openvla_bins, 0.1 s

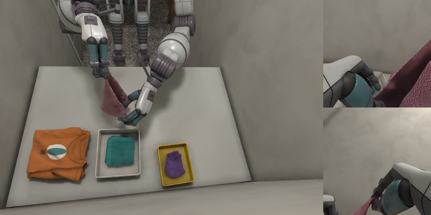R -189 -112 543, -3 90 43, 32 42 -85, 0, tips 22 53 153, 32 68 155, 7 58 153. L -159 24 708, -80 42 43, -19 -86 47, 25, tips 21 -35 153, 30 -80 154, 6 -80 154. Base. Camera 822, 13 -41 -90

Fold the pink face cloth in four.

128 128 128 128 128 128 1 128 128 128 128 128 128 128 128 128 128 128 128 128 128 128 40 128 127 128 128 129 128 128 129 128 128 128 128
